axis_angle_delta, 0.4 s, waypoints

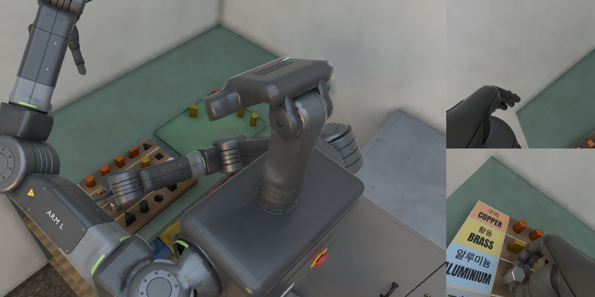R 426 87 55, 0 -1 -100, 98 -18 0, 16, tips 15 32 124, 24 64 125, 5 62 124, -10 43 56, -22 42 51. L 565 52 454, 0 0 -100, -100 0 0, 96, tips 15 12 123, 21 -106 124, 4 -106 125, -13 -107 122, -28 -104 102. Base. Camera -172 323 992, 44 -49 -75, -69 -72 7

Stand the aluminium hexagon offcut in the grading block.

right position: 0.0 -0.1 0.1; gripper: 2.2; thumb: 0.0 -0.3 0.0; index: 0.0 0.4 0.0; middle: 0.0 0.3 0.0; ring: 0.0 0.0 0.0; little: 0.1 -0.1 0.0
left rotation: 0.99 0.15 0.01 0.1
base: 0.0 0.0 0.0
